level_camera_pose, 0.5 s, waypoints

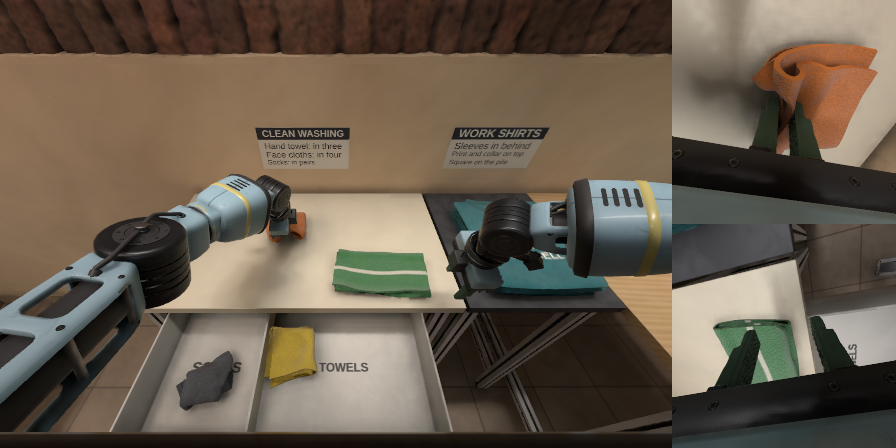R 268 489 326, 0 98 18, 0 18 -98, 55. L -155 568 555, -1 95 31, -5 -31 95, 12. Base. Head 0 44. Camera 1411, 0 69 72, 100 0 0
R567622331500598518500518402055 L461642389499595531495469595012 B500500500 E500500

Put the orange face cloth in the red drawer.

R567622332 L465623384500590543497457590007
